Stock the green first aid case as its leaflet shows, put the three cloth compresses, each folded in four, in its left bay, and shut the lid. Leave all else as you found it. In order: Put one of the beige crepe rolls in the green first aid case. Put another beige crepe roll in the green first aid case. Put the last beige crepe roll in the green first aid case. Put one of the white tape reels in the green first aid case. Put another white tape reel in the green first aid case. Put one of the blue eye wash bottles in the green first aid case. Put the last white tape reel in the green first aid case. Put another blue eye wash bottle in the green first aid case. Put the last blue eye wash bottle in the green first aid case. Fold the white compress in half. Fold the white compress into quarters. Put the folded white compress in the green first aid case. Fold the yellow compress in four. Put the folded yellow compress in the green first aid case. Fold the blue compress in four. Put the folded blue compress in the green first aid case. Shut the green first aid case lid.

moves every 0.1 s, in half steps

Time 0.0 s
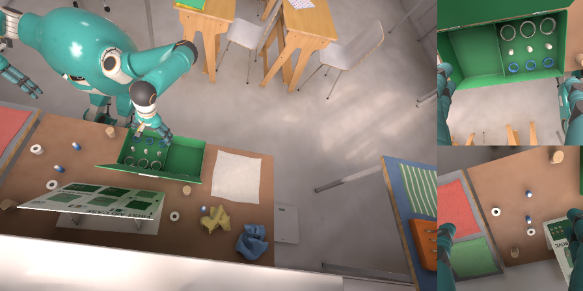C563 R354662372500600499595500469126t500425646i512574647m488574647e287624399 L467679346499600500405499532126t500575645i512426647m488426647e493640413

hold
E495510
E483535
E467568
E452597
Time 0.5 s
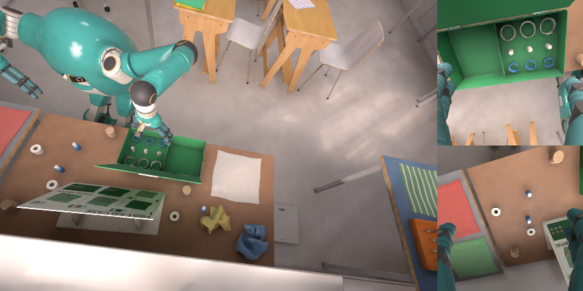C563 R354662372500600499595500469126t500425646i512574647m488574647e287624399 L467679346499600500405499532126t500575645i512426647m488426647e493640413

E444613
E445612
E455593
E471560
hold
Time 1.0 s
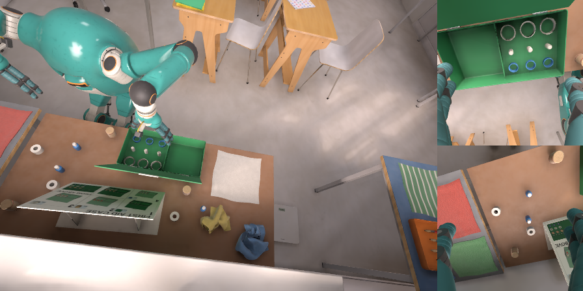C563 R354662372500600499595500469126t500425646i512574647m488574647e287624399 L467679346499600500405499532126t500575645i512426647m488426647e493640413

hold
hold
hold
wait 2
E501498
E508483
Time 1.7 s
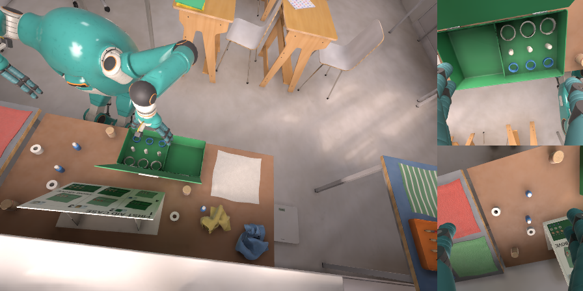C563 R354662372500600499595500469126t500425646i512574647m488574647e287624399 L467679346499600500405499532126t500575645i512426647m488426647e493640413

E522455
E538424
E547405
E546408
E534432
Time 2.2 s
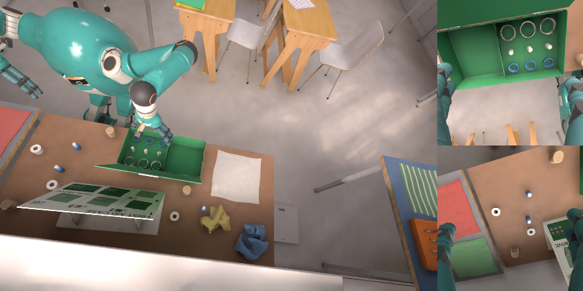C563 R354662372500600499595500469126t500425646i512574647m488574647e287624399 L467679346499600500405499532126t500575645i512426647m488426647e493640413

hold
hold
hold
hold
hold
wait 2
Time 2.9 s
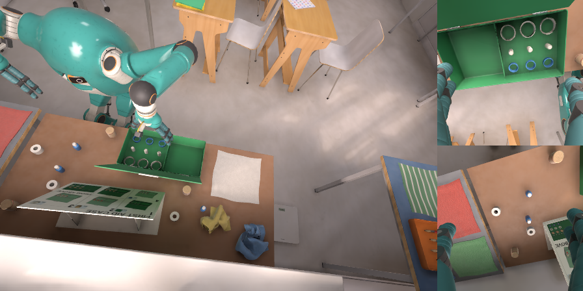C563 R354662372500600499595500469126t500425646i512574647m488574647e287624399 L467679346499600500405499532126t500575645i512426647m488426647e493640413

R500496500e500504494 L500496500
R499486502e500510484 L500486500e496478505
R501474502e503506480 L500474500e494462509
R500462500e507494483 L501462502498500499500e495454509
R499450502498500501500e510484486 L501450502e498450508
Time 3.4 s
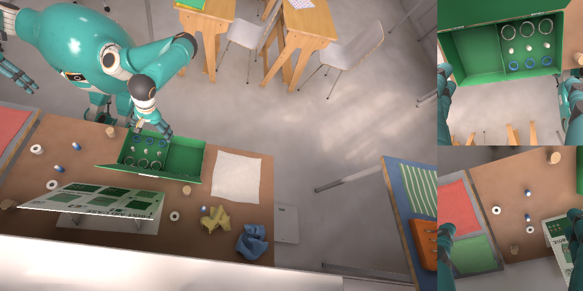C563 R354654372500600499595500469126t500425646i512574647m488574647e288624395 L467672346499600499405500532126t500575645i512426647m488426647e492633414

R501444502e511476491 L499444502e499448504
R500448500e509470496 L500448500499500502500e499450502
R500454500e508468500 L500454500e501454502
R501460502e506470502 L500460500e504458501
R501460502e505468504 L501460502e506460502
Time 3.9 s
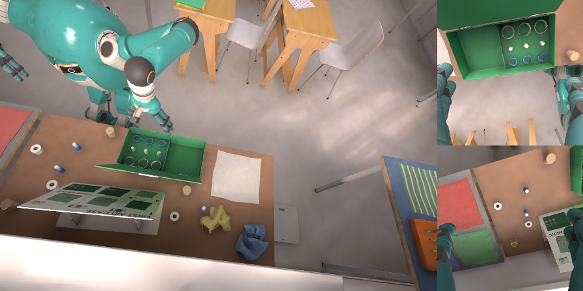C563 R355641372500600498595500469126t500425646i512574647m488574647e290616394 L467659346498600499405499532126t500575645i512426647m488426647e492620415

R499458502498500501500e507464506 L501458502498500499500e506460502
R499460502e506464508 L500460500e508460502
R501458502e508464510 L500458500e508460500
R501458502e507464512 L500458500e509462498
R500460500e508466515 L501460502e511466497
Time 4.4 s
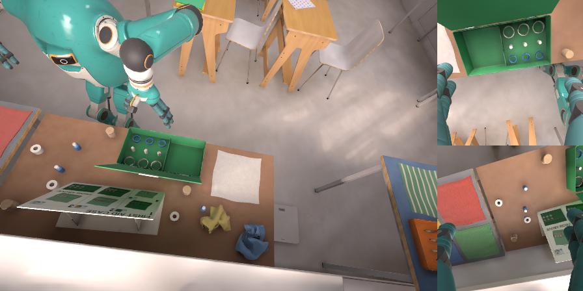C563 R355629373499600497595500469126t500425646i512574647m488574647e292606397 L467647347499600498405500532126t500575645i512426647m488426647e494609415

R498460499e510466517 L499460502e514470495
R500462500e511468520 L500462500e515476490
R499472498e510472524 L499470498e517488482
R497484495502500499500e509474527 L499482496502500501500e517504476
R498496491504500499500e507488519 L498496493504500499500
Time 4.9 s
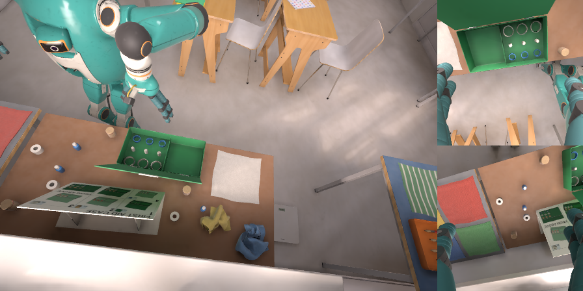C563 R355620373500600498595500469126t500425646i512574647m488574647e295597403 L467638347498600499405499532126t500575645i512426647m488426647e498605411

R496508491504500499500 L498506493
hold
L500496500
hold
hold
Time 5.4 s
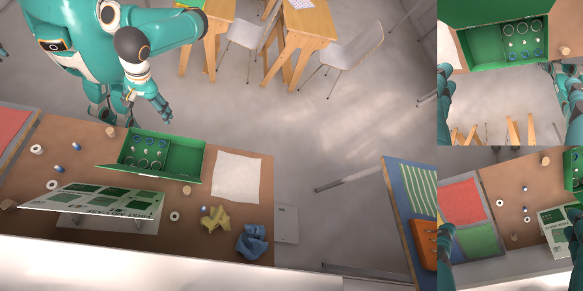C563 R354622372500600500595500469126t500425646i512574647m488574647e295598403 L467640346499600500405499532126t500575645i512426647m488426647e498606409

E493506
E470526
E438554
E409579
E394592
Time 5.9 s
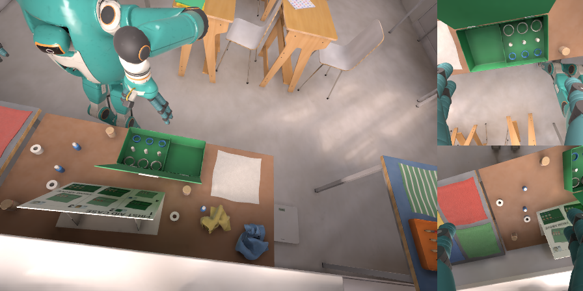C563 R354622372500600500595500469126t500425646i512574647m488574647e295598403 L467640346499600500405499532126t500575645i512426647m488426647e498606409

E399587
E424566
hold
hold
hold
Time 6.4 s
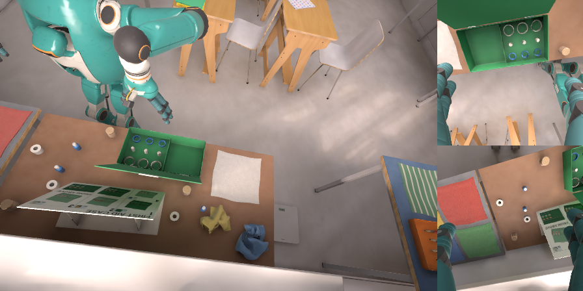C563 R354622372500600500595500469126t500425646i512574647m488574647e295598403 L467640346499600500405499532126t500575645i512426647m488426647e498606409

hold
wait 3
B499501501
B495506505
B490512511
B485519517
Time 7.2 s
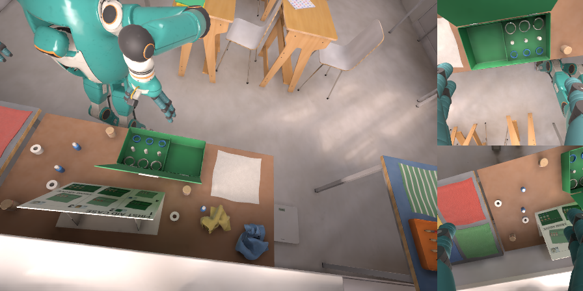C563 R358622372500600500596500471126t500425646i512574647m488574647e299598403 L471639348500600500405500530126t500575645i512426647m488426647e502606412

B480525522
B476529525
B474531528
B473533529
B472533529
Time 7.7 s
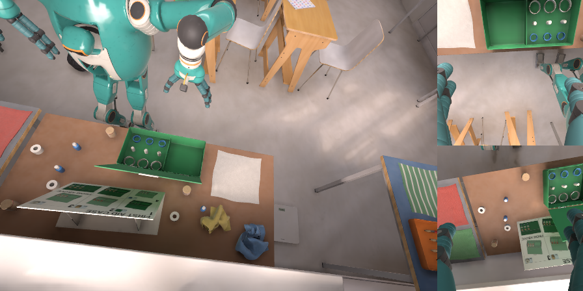C563 R386622379500600499598500480126t500425646i512574647m488574647e324598404 L501639366499600500402499521126t500575645i512426647m488426647e525606433

B474531528
B477528525
B480524521
B484518516
B490512511
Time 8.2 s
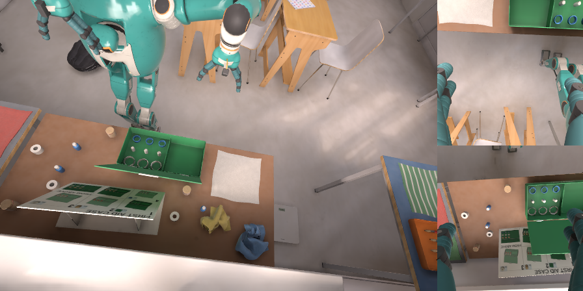C563 R411622388500600499599500489126t500425646i512574647m488574647e347598407 L527640386499600499401499512126t500575645i512426647m488426647e544606454

B496506505
hold
B501502500
B500504500
R504498502 B500507500
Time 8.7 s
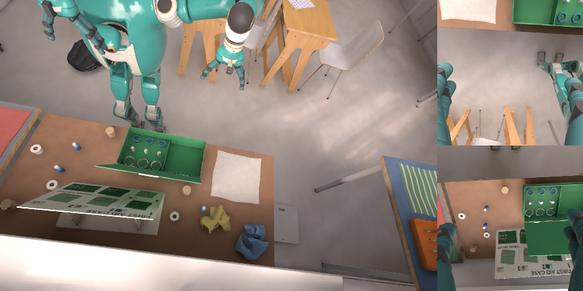C563 R413622388500600500599500490126t500425646i512574647m488574647e350598407 L529639387499600500401499511126t500575645i512426647m488426647e547606455

B500510500
B500512500
B499513500
B500515500
B500517500
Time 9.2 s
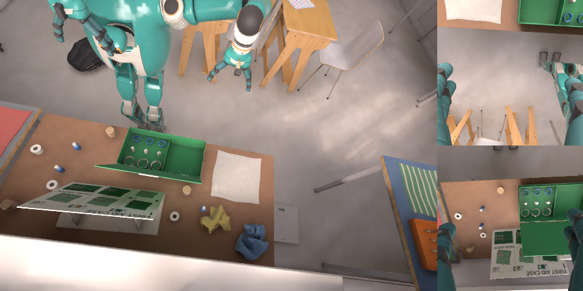C563 R420622388500600499599500490126t500425646i512574647m488574647e356598407 L536639386499600500401499511126t500575645i512426647m488426647e554606455

B500519500
B500521500
B500523500
B500525500
B500527500
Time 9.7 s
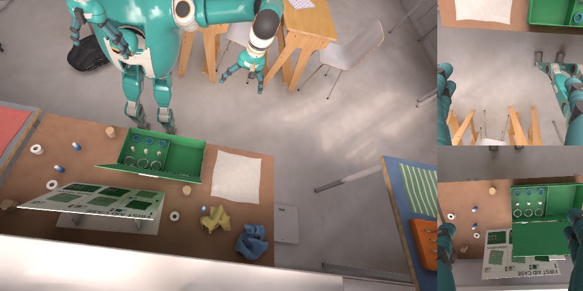C563 R432622387500600499599500490126t500425646i512574647m488574647e368598405 L548639385499600500401499511126t500575645i512426647m488426647e565606453

B500528501
B500529501
B500530500
B500532499
B500534500
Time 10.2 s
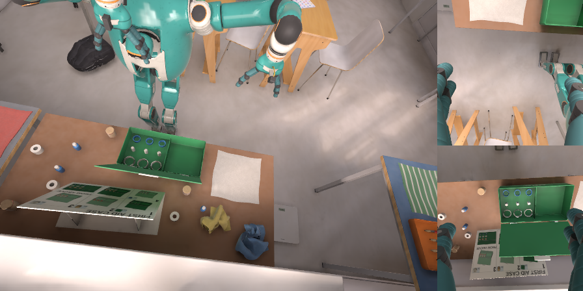C563 R449622385500600499599500490126t500425646i512574647m488574647e384598404 L564639383499600500401499511126t500575645i512426647m488426647e582606452

B500535500
B500535500
B500536500
B500537500
B500538500
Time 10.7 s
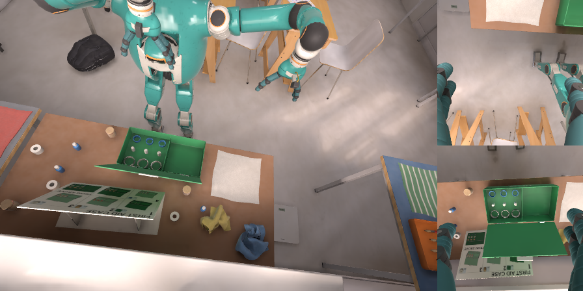C563 R468622383500600499599500490126t500425646i512574647m488574647e404598401 L583639381499600500401499511126t500575645i512426647m488426647e601606450

B500539500
B500540500
B500540500
B500540501
B500540501
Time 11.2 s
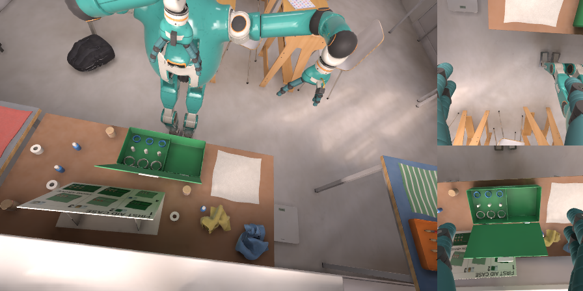C563 R490622380500600499599500490126t500425646i512574647m488574647e426598399 L605639379499600500401499511126t500575645i512426647m488426647e623606447

B500540500
B500540500
B500540500
B500540500
B500539500
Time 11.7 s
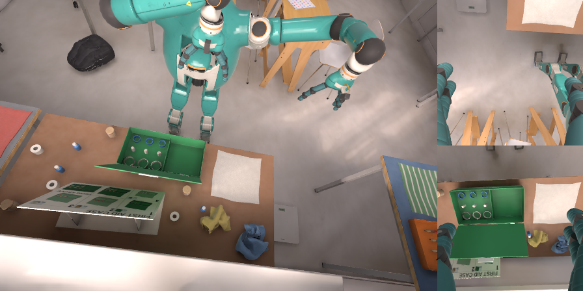C563 R512622378500600499599500490126t500425646i512574647m488574647e448598396 L627639377499600500401499511126t500575645i512426647m488426647e645606445

B500539500
B500538500
B500537500
B500536500
B500536500
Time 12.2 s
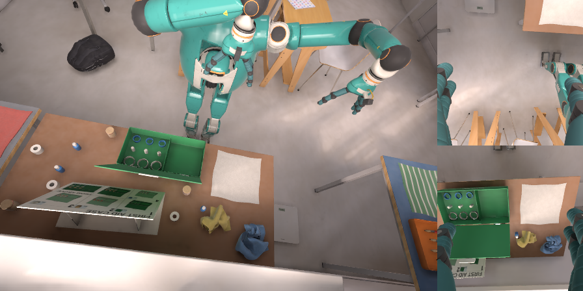C563 R533622376500600499599500490126t500425646i512574647m488574647e468598394 L648639374499600500401499511126t500575645i512426647m488426647e666606443

B500535500
B500533500
B500532500
B500531500
B500529500
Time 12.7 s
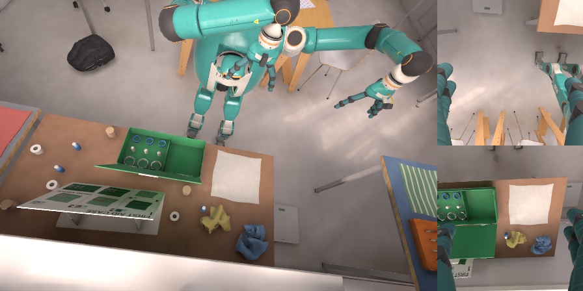C563 R551622374500600499599500490126t500425646i512574647m488574647e487598392 L666639372499600500401499511126t500575645i512426647m488426647e684606441

B500528500
B500526500
B500524500
B500523500
B500521500
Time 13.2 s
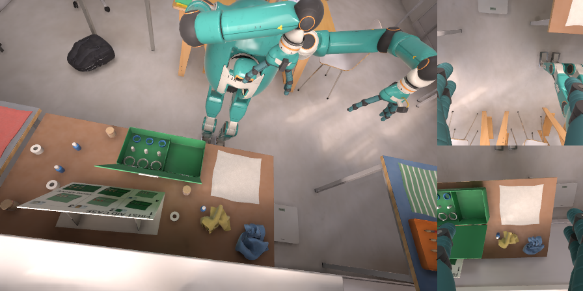C563 R565622372500600499599500490126t500425646i512574647m488574647e501598391 L680639371499600500401499511126t500575645i512426647m488426647e698606439

B500519500
B500517500
B500515500
B500513500
B500511500
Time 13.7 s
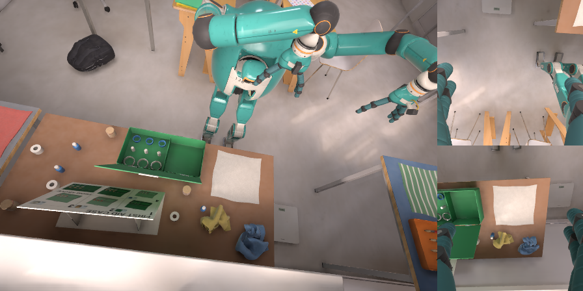C563 R574622371500600499599500490126t500425646i512574647m488574647e509598390 L689639370499600500401499511126t500575645i512426647m488426647e707606438

B500509500
B500507500
B500505500
hold
hold
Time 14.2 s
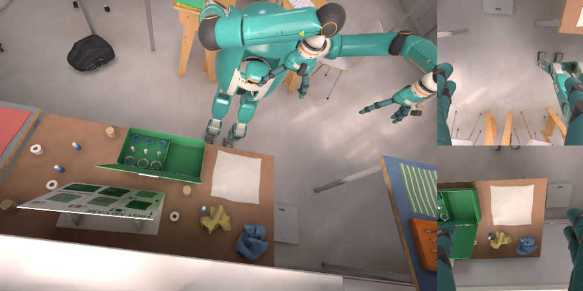C563 R578622371500600499599500490126t500425646i512574647m488574647e513598389 L693640369499600500401499511126t500575645i512426647m488426647e710606438

hold
hold
hold
hold
B500499500
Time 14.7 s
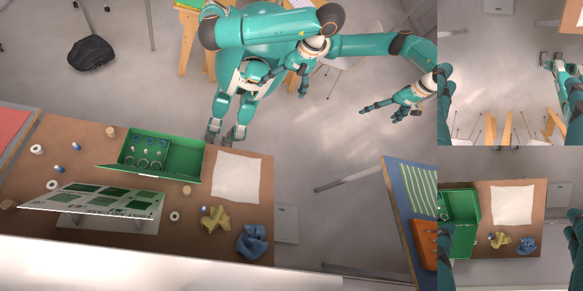C563 R577622371500600499600500490126t500425646i512574647m488574647e513598389 L693639369499600500401499511126t500575645i512426647m488426647e710606438

B501496500
B503492500
B504488500
B505484500
B506480500
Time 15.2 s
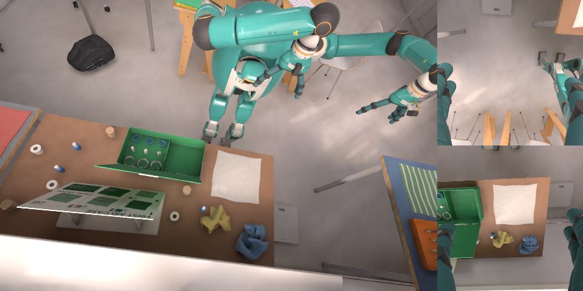C563 R572622370500600499599500490126t500425646i512574647m488574647e508598388 L687640368499600500401499511126t500575645i512426647m488426647e705606437

B508477501
B509474501
B509470500
B510468500
B511466500
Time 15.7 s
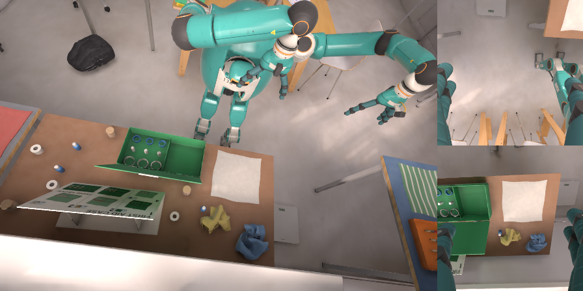C563 R557622366500600499600500490126t500425646i512574647m488574647e492598385 L672640365499600500401499511126t500575645i512426647m488426647e689606434

B511464501
B512463501
B512463500
B512463500
B512463501
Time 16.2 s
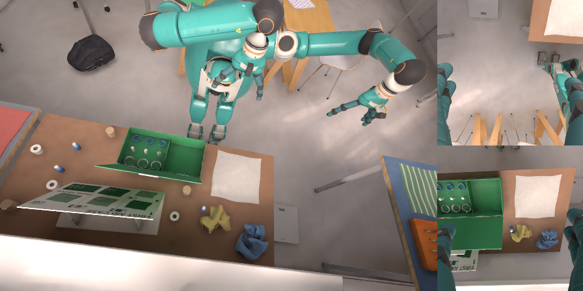C563 R536622362500600499600500490126t500425646i512574647m488574647e472598381 L651639361499600500401499511126t500575645i512426647m488426647e669606430

B511463501
B511465500
B511467500
B510469500
B509472501
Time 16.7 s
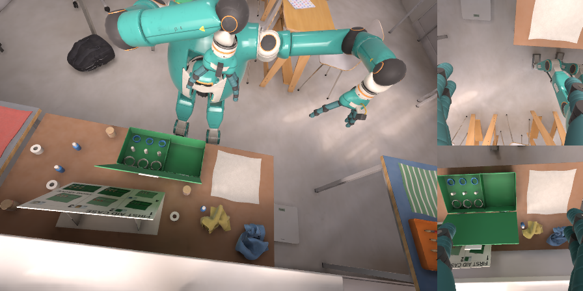C563 R517622358500600499600500490126t500425646i512574647m488574647e452598377 L632639357499600500401499511126t500575645i512426647m488426647e649606426

B508475501
B507478500
B506482500
B504486500
B503490500
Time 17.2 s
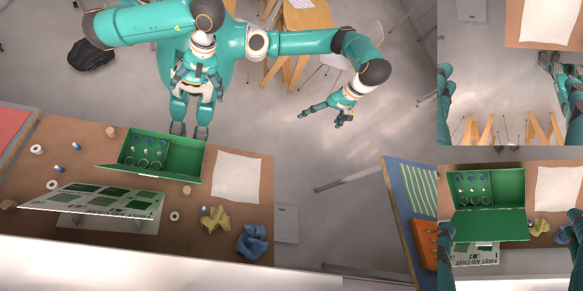C563 R505622356500600499600500491126t500425646i512574647m488574647e441598374 L620639355499600500401499511126t500575645i512426647m488426647e638606424

B502494500
hold
hold
hold
hold
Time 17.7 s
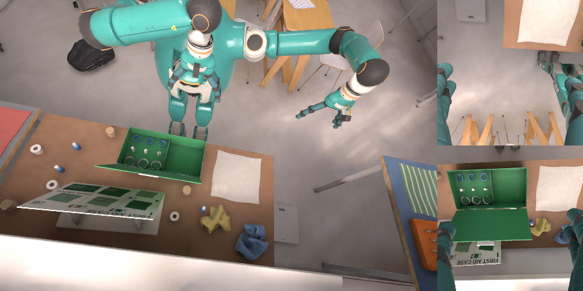C563 R504622355500600499600500491126t500425646i512574647m488574647e439598374 L619639355499600500401499511126t500575645i512426647m488426647e636606423

hold
hold
R500510496502500500500 L500510498502500500500
R499530492504500500500e496528478 L501528494504500500500e492498499
R501548490504500500500e492546463 L499546492504500500500e481488506
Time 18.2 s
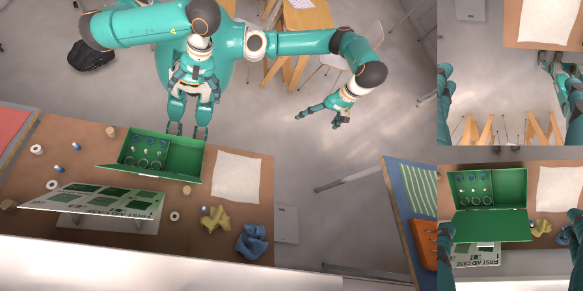C563 R504624355500600501600500491126t500425646i512574647m488574647e439600372 L619642355499600501401499510126t500575645i512426647m488426647e636606423

R499558492e489556457 L497556494504500500500e469482514
R500544500e492544469 L500542500e466484522
R501538506e495540474 L501538506498500500500e470498517
R501536506e496538480 L501536506e474510515
R500534504e498536482 L502536502498500500500e477520511
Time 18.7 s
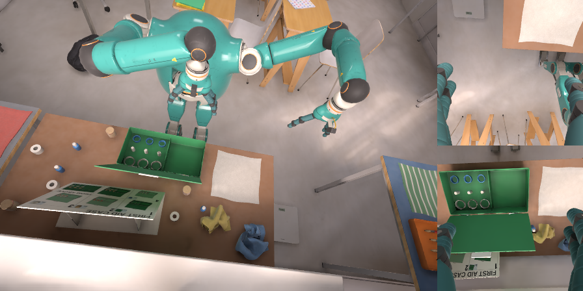C563 R504639354500600502600500491126t500425646i512574647m488574647e437614363 L619656354500600502401499510126t500575645i512426647m488426647e628605426

R500532504e500536486 L500534500e481528510
R500532504498500500500e501536488 L500532502498500500500e485532510
R501528506e501532492 L500528504e487534510
R501520506498500500500e504528496 L501520506498500500500e489534509
R500506504498500500500 L500508504498500500500e495522509
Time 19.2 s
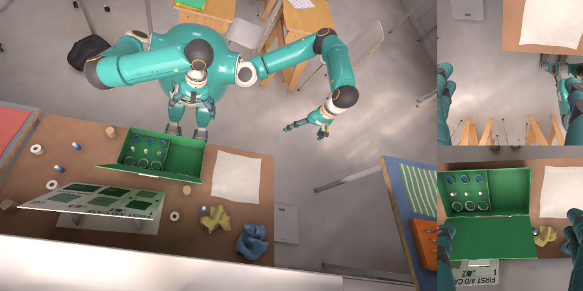C563 R504647355500600500600500491126t500425646i512574647m488574647e437623360 L619664355500600500401500511126t500575645i512426647m488426647e624614428

R500498502498500500500
hold
hold
hold
E500499
